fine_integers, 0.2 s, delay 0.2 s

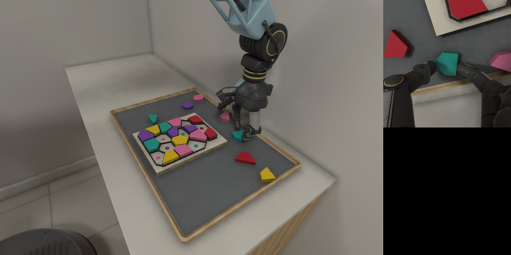R 889 -74 43, 0 0 -100, 23 97 0, 36, tips 0 -31 176, 30 125 157, 0 28 178, -30 125 157. Camera 508 -448 444, 37 70 -62, 89 -45 2
88927,-7425,4347,-3588,-31209,-65,3568,0,-3082,17584,3035,12451,15704,0,2817,17808,-3034,12467,15691

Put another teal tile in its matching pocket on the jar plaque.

88958,-7442,3991,-3524,-31234,-54,1128,0,-2351,17584,3034,12482,15675,0,2046,17813,-3034,12498,15663
